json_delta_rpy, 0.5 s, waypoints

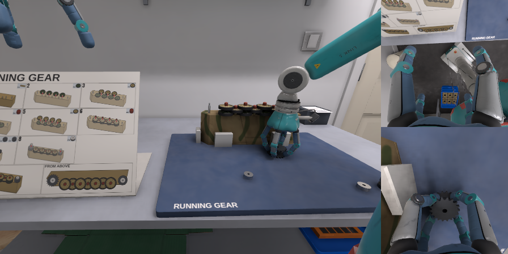R 280 -563 832, 1 0 -100, -6 100 0, 33, tips 0 -21 123, 24 0 124, 0 25 124, -25 0 124. L 415 -51 1112, 0 0 -100, 0 -100 0, 126, tips 0 73 123, 73 0 123, 0 -73 123, -73 0 123. Base. Head -43 21. Camera 144 -63 1077, 68 -64 -36, -68 -73 0

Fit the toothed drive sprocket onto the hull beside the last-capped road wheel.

{"right": {"position": {"x": -5.2, "y": 4.1, "z": 25.1}, "grip": 0.14, "thumb": {"thumb_x": 0.0, "thumb_y": 12.2, "thumb_z": -4.9}, "index": {"index_x": -17.0, "index_y": 0.0, "index_z": -6.9}, "middle": {"middle_x": 0.0, "middle_y": -19.0, "middle_z": -7.9}, "ring": {"ring_x": 15.5, "ring_y": 0.0, "ring_z": -6.7}}, "left": {"position": {"x": 0.9, "y": 0.4, "z": -0.2}}, "base": {"forward": -0.1, "left": -0.1, "turn_left": 0.0}}
